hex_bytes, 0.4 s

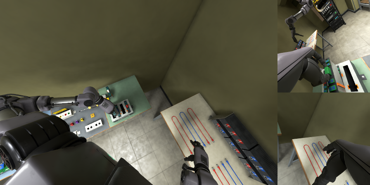R 326 689 -132, 0 100 0, 57 0 82, 96, tips 15 -12 123, 26 105 124, 5 106 125, -16 106 122, -40 102 103. L -215 730 140, 12 98 13, -71 -1 71, 10, tips 15 -29 124, 22 -62 125, 5 -45 63, -12 -43 56, -28 -39 51. Base. Camera 1809, 0 93 36, 100 0 0

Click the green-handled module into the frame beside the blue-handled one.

80080080080080080000080080080080080080080080080080080080080080080093983F8B884881499FFFF800800800800800800800800800800800800800800800800800800
